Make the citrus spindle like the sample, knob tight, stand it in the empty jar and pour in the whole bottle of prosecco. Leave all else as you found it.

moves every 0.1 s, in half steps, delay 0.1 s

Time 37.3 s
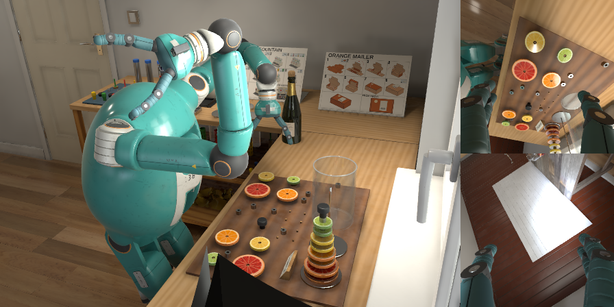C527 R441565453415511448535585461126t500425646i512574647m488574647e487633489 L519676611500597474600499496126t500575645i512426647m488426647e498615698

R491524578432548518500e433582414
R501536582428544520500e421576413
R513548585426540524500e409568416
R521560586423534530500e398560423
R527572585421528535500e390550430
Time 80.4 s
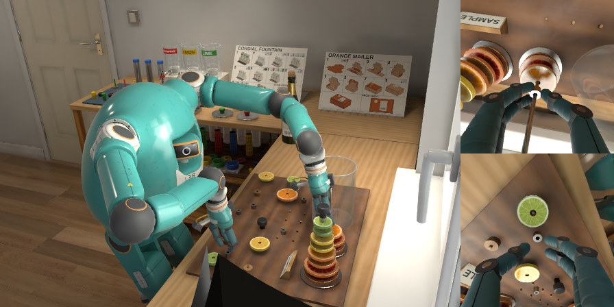C527 R482710516512598515445494584022t500480645i512519646m488519646e437639444 L555698522523596482531510595010t500513646i512487646m488486647e531640606

L500516500t500501500i500499500m500499500
L500506500t500502500i500498500m500498500
Lt500504500i500496500m500496500
Lt500505500i500495500m500495500
Lt500507500i500495500
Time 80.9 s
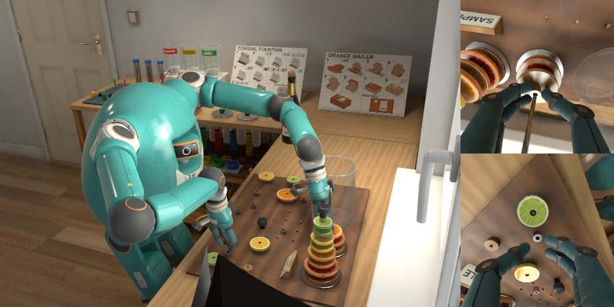C527 R482710516512598515445494584022t500480645i512519646m488519646e437639444 L555701522523596482531510595015t500516646i512485647m488483647e530643606

Lt500506500i500497500
L500498500t500505499
L500496500
L494490499t500508499i500492500m500493499
L484484499t500514500i500483500m500485499
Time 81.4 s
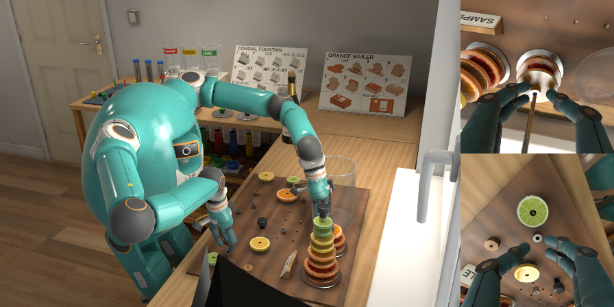C527 R482710516512598515445494584022t500480645i512519646m488519646e437639444 L555701522523596482530510595026t500523645i512481647m488480647e530643606

L469480509500498498500t500521501i500476500m500477500e507484515
L453480530t500522501i500475500m500475500e513484533
L449486556502494498500t500516500m500482500
L455494582502490498500
L466500597504484496500
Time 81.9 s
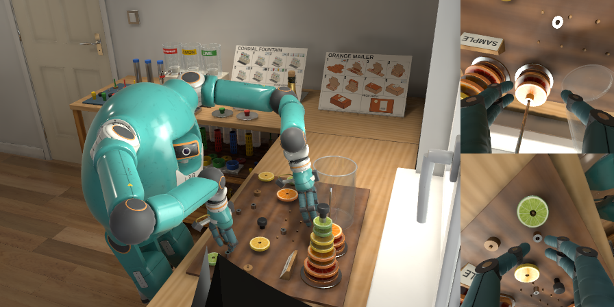C527 R482710516512598515445494584022t500480645i512519646m488519646e438639444 L545696530526595483528509596079t500548646i512453647m488453647e533640613

L473504604506482497500
L477510606506480497500
L481512607506478495500
L483514607506478495500
L483516605506480497500e491494578
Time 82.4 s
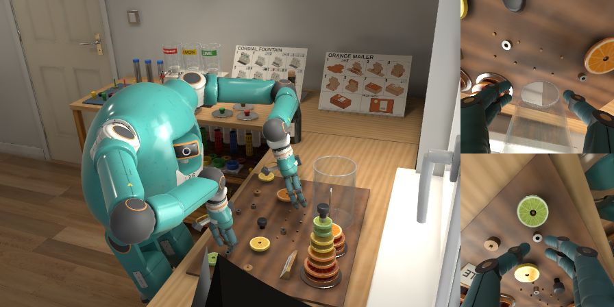C527 R482710516512598515445494584022t500480645i512519646m488519646e437639444 L538698559533594493510504599083t500550645i512451647m488451647e535640635

L481520603504482496500
L481524601504484496500
L481530587504488498500
L482532567
R500500500 L486528543
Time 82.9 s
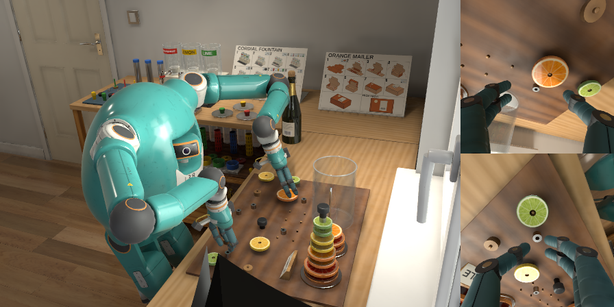C527 R482710516512598515445494584022t500480645i512519646m488519646e437639444 L534705585536593500496501600083t500550645i512451647m488451647e531641656

L492518519
L497510506
hold
hold
hold
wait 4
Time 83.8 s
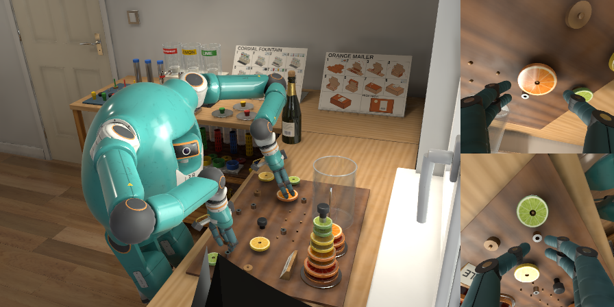C527 R482710516512598515445494584022t500480645i512519646m488519646e438639444 L532708590536593501496501600083t500550645i512451647m488451647e529642661

L500506500
L498514500
L498526500
L500534498
L500530498
L498518500
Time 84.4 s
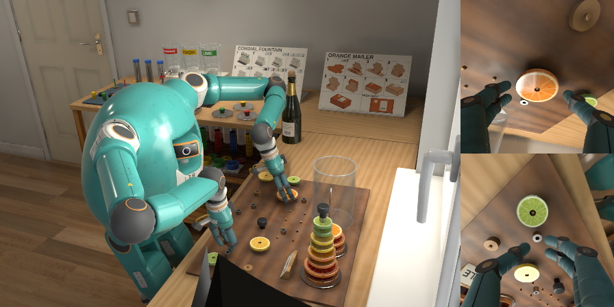C527 R482710516512598515445494584022t500480645i512519646m488519646e438639444 L532713589536593501496501600083t500550645i512451647m488451647e528646661

L500508500
hold
hold
Lt500494500i500504500m500504500
Lt500493500i500505500m500505500
Lt500494500
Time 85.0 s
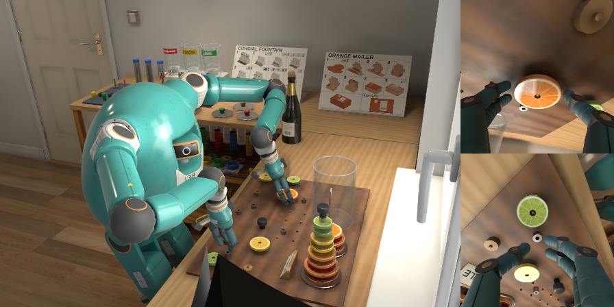C527 R482710516512598515445494584022t500480645i512519646m488519646e438639444 L532716589536593500496501600082t500550645i512451647m488451647e528647661

Lt500498500i500505500m500505500
Li500505500m500505500
Lt500499500i500505500m500505500
Lt500496500i500505500m500505500
Lt500501500i500505500m500499500
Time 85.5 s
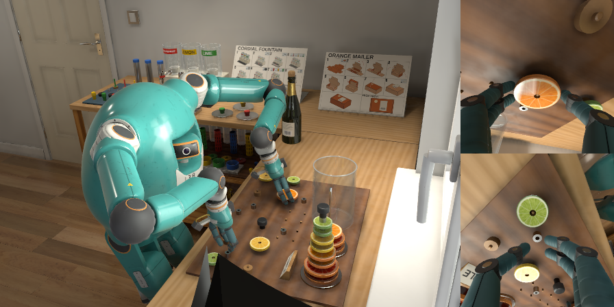C527 R482710516512598515445494584022t500480645i512519646m488519646e438639444 L532716589536593500496501600070t500545646i512458647m488458647e528647661

Lt500497500i500501500m500502500
Li500501500
Lt500495500m500503500
Li500502500
Li500503500
Lm500503500
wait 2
L500494500
L500486500
L497466494
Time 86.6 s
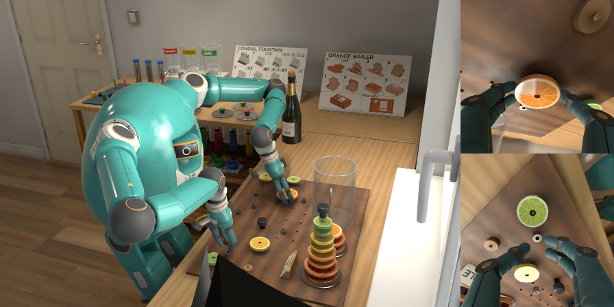C527 R482710516512598515445494584022t500480645i512519646m488519646e438639444 L532715589536593500496501600068t500544646i512459647m488459647e528647661

L493446483
L493428465e519462464
L494416451502502500500
L497410440502506500500
L502412432500508500500
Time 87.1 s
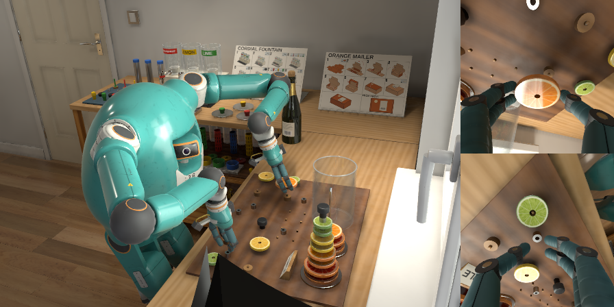C527 R482710516512598515445494584022t500480645i512519646m488519646e438640444 L531698581536593501497500600068t500544646i512460647m488459647e532639654

L506416426500508500500
L511420423500508500500
L517426421500508500500
L523430418500508500500
L529436414500508500500
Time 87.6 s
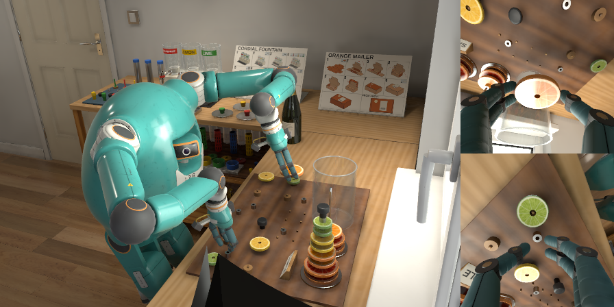C527 R482710516512598515445494584022t500480645i512519646m488519646e438640444 L533676561536593498505500600067t500544646i512460647m488459647e535628635

L536444411498508500500
L542454409498508500500
L548462410500508498500
L556476410500506498500
L559490415498504498500e478486426
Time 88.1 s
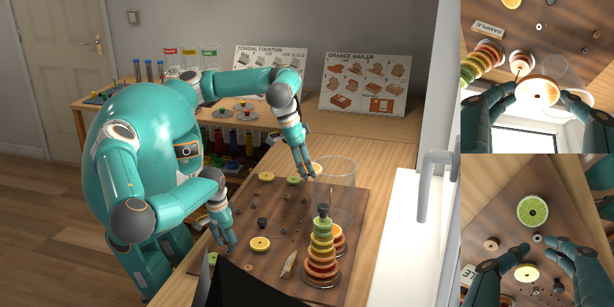C527 R482710516512598515445494584022t500480645i512519646m488519646e438640444 L544662536535593496512499599067t500544646i512460647m488459647e533621614

L552506430
L542514449
L527516470
L513510485
hold
